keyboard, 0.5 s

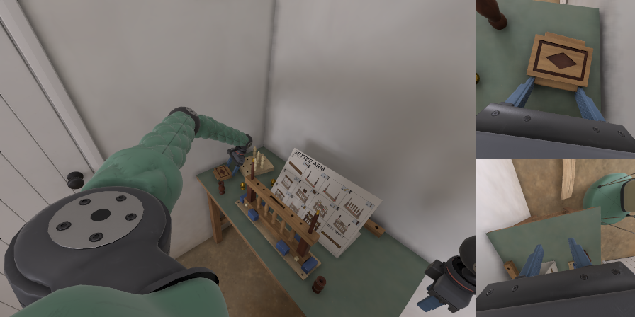R 484 592 176, 0 100 0, -82 0 -57, 50. L -51 812 924, -42 88 -19, -41 0 91, 79. Base. Camera 834, 0 62 79, 100 1 0

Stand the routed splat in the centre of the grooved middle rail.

L> d30 r59 s38 k5 e7 x10
